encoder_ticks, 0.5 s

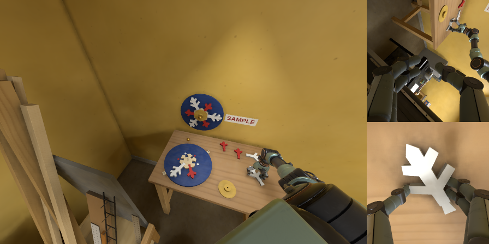R joints 5 48 37 58 -62 89, 298 -680 857, 0 0 -100, -67 -74 0, 59, tips 0 -38 145, 12 38 147, -12 38 147. L joints -49 -1 141 -123 94 -69, 155 35 1089, -4 -85 -53, 34 -51 79, 25, tips 0 21 145, 12 -20 147, -12 -20 147. Torso joints 917. Base. Head -26 39. Camera 128 -39 1690, 70 -34 -63, -44 -90 0
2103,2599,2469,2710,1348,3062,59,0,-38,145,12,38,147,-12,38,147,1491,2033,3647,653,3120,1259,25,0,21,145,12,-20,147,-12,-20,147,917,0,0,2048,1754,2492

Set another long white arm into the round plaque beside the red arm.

1988,2660,2684,2746,1296,3034,43,0,-22,142,12,24,145,-12,24,145,1493,2035,3646,655,3119,1262,25,0,21,146,12,-21,147,-12,-21,147,917,0,0,2048,1756,2492
